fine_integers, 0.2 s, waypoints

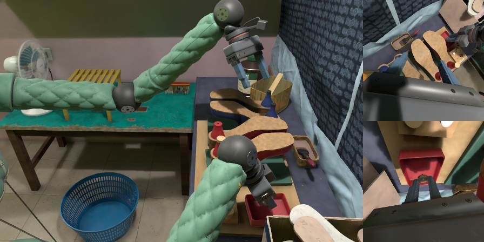R 917 -327 66, 50 0 -87, 0 100 0, 23. L 980 -68 284, 25 -55 -80, -91 -41 0, 77. Base. Camera 574 -813 699, 19 81 -56, 97 -25 -3
91686,-32668,6568,8,26214,19,2331,97952,-6771,28433,22618,-14675,7557,7736,0,0,0

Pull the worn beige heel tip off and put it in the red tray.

91766,-32843,4659,8,26137,18,3631,97973,-6762,28380,22617,-14672,7556,7736,1,-3,-6
